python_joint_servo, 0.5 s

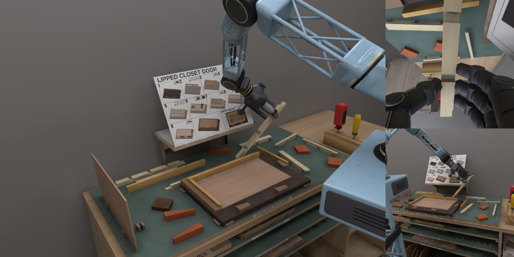R joints -8 57 -38 95 -22 44 27, 656 -393 1089, -29 -66 -70, 90 -44 3, 18, tips 0 -24 175, 30 17 178, 0 17 177, -30 17 178. Torso joints 699. Base. Camera -25 807 1610, 64 -65 -40, -72 -69 -5
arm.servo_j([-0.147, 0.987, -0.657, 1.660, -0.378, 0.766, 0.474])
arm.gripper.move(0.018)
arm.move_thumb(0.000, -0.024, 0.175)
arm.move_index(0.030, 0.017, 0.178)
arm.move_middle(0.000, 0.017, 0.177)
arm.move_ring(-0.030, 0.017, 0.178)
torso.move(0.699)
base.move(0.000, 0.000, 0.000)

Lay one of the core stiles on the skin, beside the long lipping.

arm.servo_j([-0.219, 0.978, -0.642, 1.661, -0.353, 0.819, 0.513])
arm.gripper.move(0.003)
arm.move_thumb(0.000, -0.003, 0.167)
arm.move_index(0.030, 0.005, 0.173)
arm.move_middle(0.000, 0.007, 0.174)
arm.move_ring(-0.030, 0.004, 0.173)
